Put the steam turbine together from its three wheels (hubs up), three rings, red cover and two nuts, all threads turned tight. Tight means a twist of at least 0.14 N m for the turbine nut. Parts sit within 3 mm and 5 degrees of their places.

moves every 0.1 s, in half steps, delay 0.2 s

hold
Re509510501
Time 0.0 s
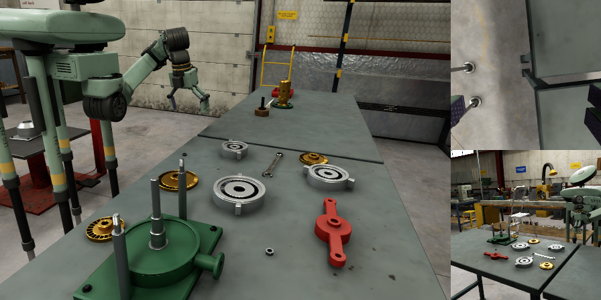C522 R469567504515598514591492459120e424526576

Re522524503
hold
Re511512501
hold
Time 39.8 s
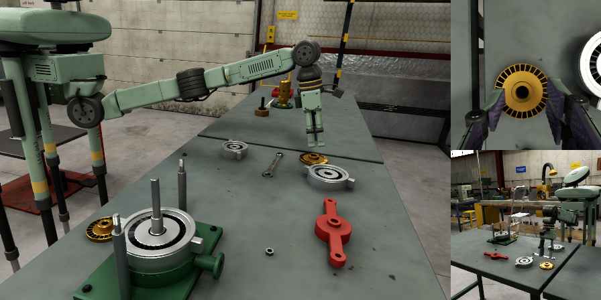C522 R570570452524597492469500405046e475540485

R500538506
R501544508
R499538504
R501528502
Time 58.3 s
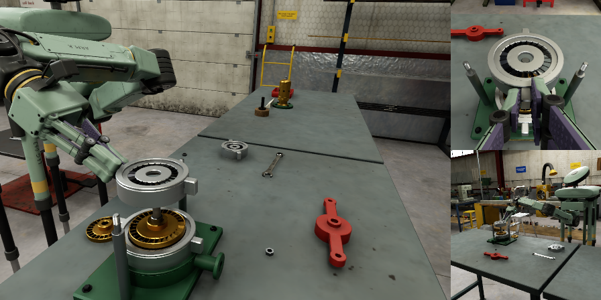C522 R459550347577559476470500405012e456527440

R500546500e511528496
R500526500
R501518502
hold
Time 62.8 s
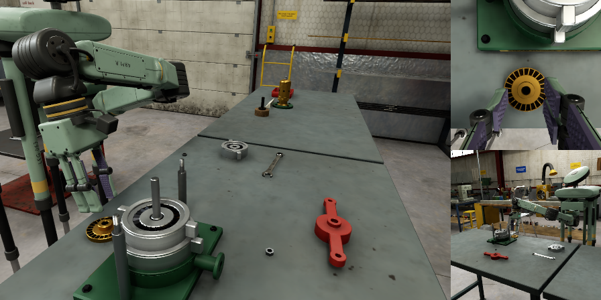C522 R446573361524597492469500405040e464534448

R500532500
R500522500
R500512500
hold
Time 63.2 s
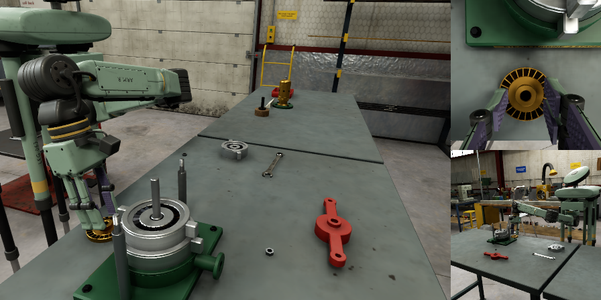C522 R446580361525597492469500405040e465537448

hold
hold
R500500500500500500460
hold
hold
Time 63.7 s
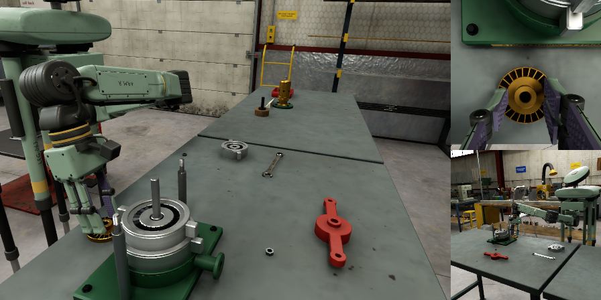C522 R446581361524597492469500405040e465538448

hold
hold
hold
hold
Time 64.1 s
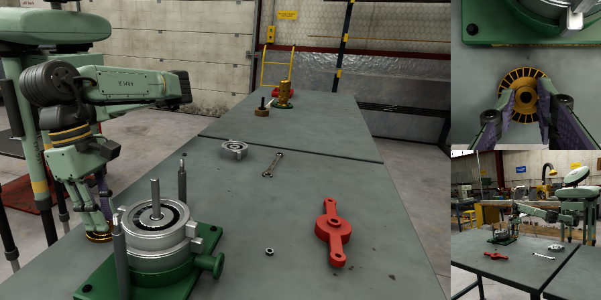C522 R446581361524597492469500405025e465538448

hold
R500484500
R502458499
R505426496500502500500
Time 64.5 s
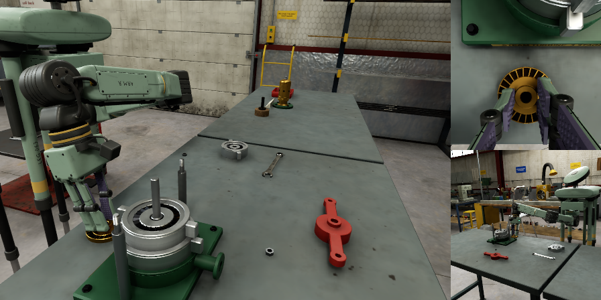C522 R446580361524597492469500405025e465537448

R510404492500506500500
R519396487500508500500
R528398482499508498500
R538402475499508498500
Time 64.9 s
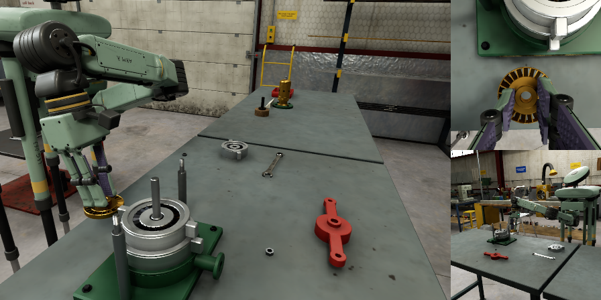C522 R449562359524597491465500406025e461529447

R547406470499510498500
R558416464499510498500
R566426457499510498500
R569442454497508499500
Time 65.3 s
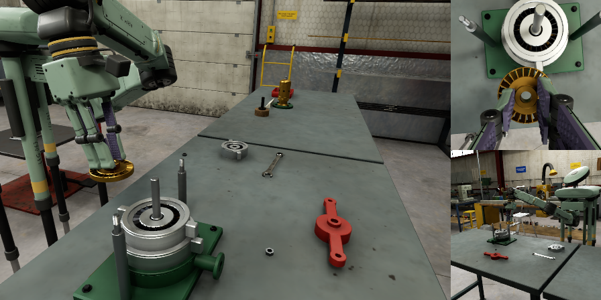C522 R458542353523597490459500409025e453521441

R566466457497506499500
R565484460499506496500
R544512473
R523534486
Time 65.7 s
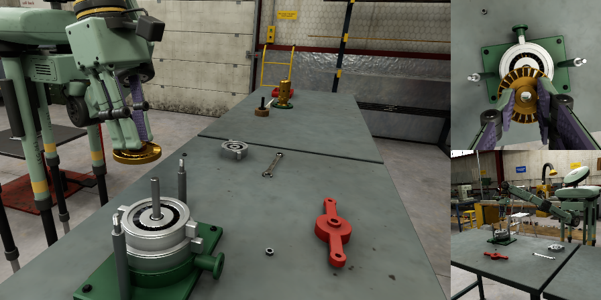C522 R472534344522597488454500411025e440519428

R513532494499500498500
hold
hold
hold
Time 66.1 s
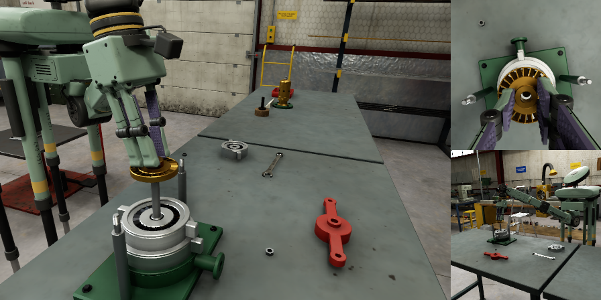C522 R476539342523597488454500411025e442521427

R500502500
R500506500
R500512500
R498516501
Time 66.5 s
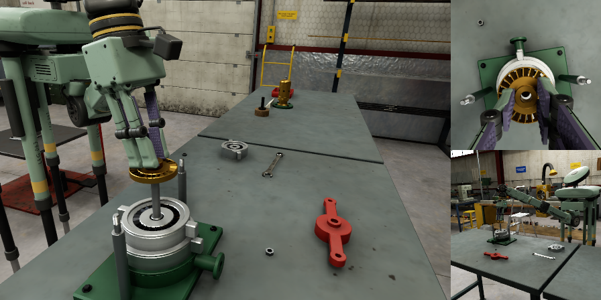C522 R476540342523597488454500411025e442521428

R501516502
R501510502
R500510500501500502500
R500504500
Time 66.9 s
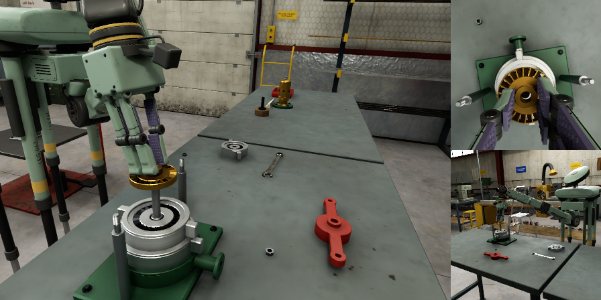C522 R475542342523596488454500411024e445523429

hold
hold
R500512500
R500530500
R500548500
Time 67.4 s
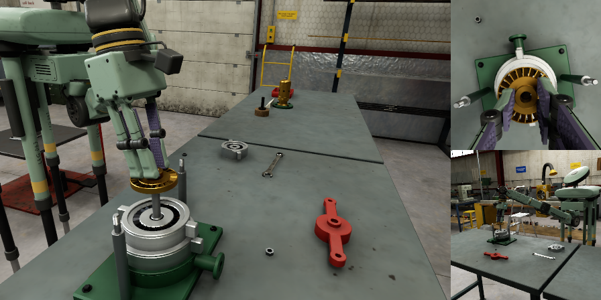C522 R476543342523597488454500411024e446523430

R500556500
R500548500
R500532500
R498518501
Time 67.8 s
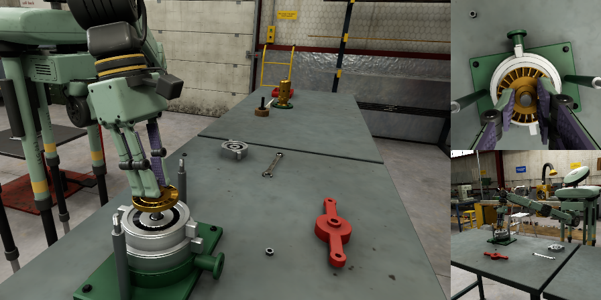C522 R476554342523597488454500411024e452528433

R500512500
Re504510499
hold
hold
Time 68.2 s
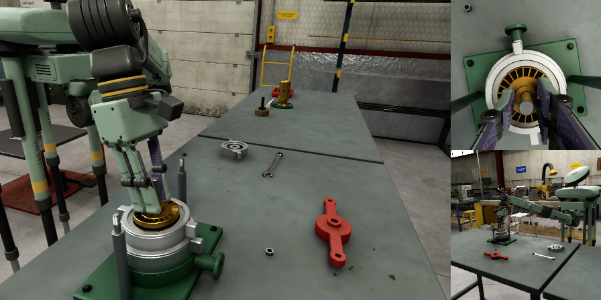C522 R476558342523597488454500411024e453530434

hold
R498500501500500500512
hold
hold
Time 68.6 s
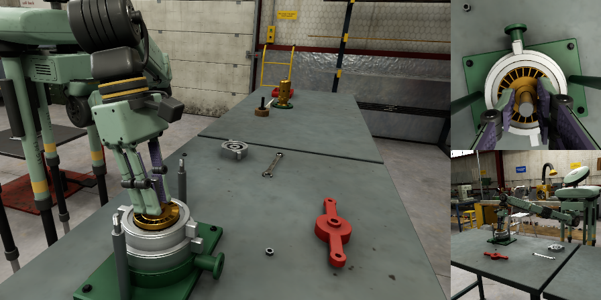C522 R476558342523597488454500411025e453530434

hold
hold
hold
R500486500
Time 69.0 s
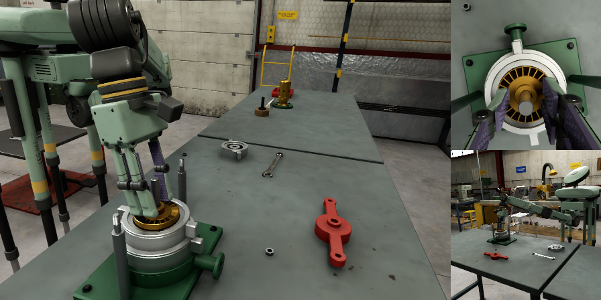C522 R475558342523597488454500411037e453530434

R500460500
R500432500
R501414502
R506428523499502498500
R514464563496504495500
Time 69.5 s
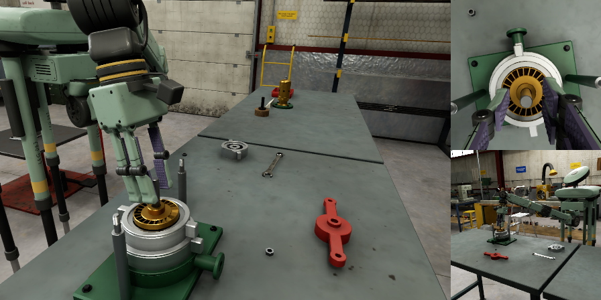C522 R476548342522597488454500411037e447524430

R525494595495508491500
R527508609494512487500
R523512610491516484500
R520516607489520485500e560522645
